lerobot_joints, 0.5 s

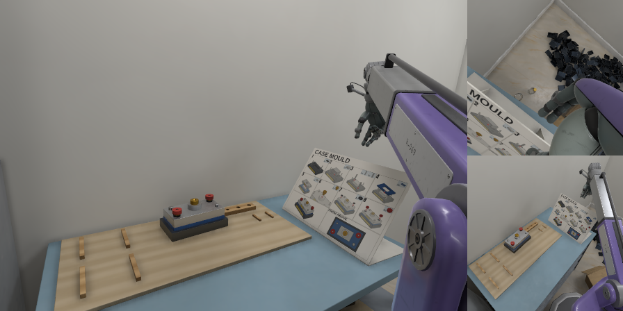R joints 32 106 296 -6 -101 46, 697 -389 339, -10 48 -87, 17 -85 -49, 44, tips 15 18 122, 23 77 123, 7 77 123, -8 31 78, -18 32 70. Torso joints 709. Base. Camera -63 308 473, 94 -27 -23, -27 -96 4
{"j1.pos": 31.9, "j2.pos": 106.5, "j3.pos": 295.7, "j4.pos": -5.6, "j5.pos": -101.2, "j6.pos": 45.6, "grip.pos": 47, "thumb_x.pos": 15.2, "thumb_y.pos": 18.3, "thumb_z.pos": 121.6, "index_x.pos": 23.3, "index_y.pos": 76.8, "index_z.pos": 123.0, "middle_x.pos": 6.5, "middle_y.pos": 77.3, "middle_z.pos": 122.6, "ring_x.pos": -8.4, "ring_y.pos": 31.4, "ring_z.pos": 78.0, "little_x.pos": -18.0, "little_y.pos": 31.8, "little_z.pos": 70.3, "t1.pos": 709.3, "forward.pos": 0.0, "left.pos": 0.0, "turn_left.pos": 0.0}

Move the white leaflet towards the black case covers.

{"j1.pos": 32.7, "j2.pos": 103.5, "j3.pos": 294.0, "j4.pos": -5.5, "j5.pos": -97.9, "j6.pos": 45.2, "grip.pos": 47, "thumb_x.pos": 15.1, "thumb_y.pos": 18.0, "thumb_z.pos": 121.2, "index_x.pos": 23.4, "index_y.pos": 77.4, "index_z.pos": 123.0, "middle_x.pos": 6.5, "middle_y.pos": 77.3, "middle_z.pos": 122.5, "ring_x.pos": -8.5, "ring_y.pos": 31.2, "ring_z.pos": 77.6, "little_x.pos": -18.1, "little_y.pos": 32.2, "little_z.pos": 71.1, "t1.pos": 709.3, "forward.pos": 0.0, "left.pos": 0.0, "turn_left.pos": 0.0}
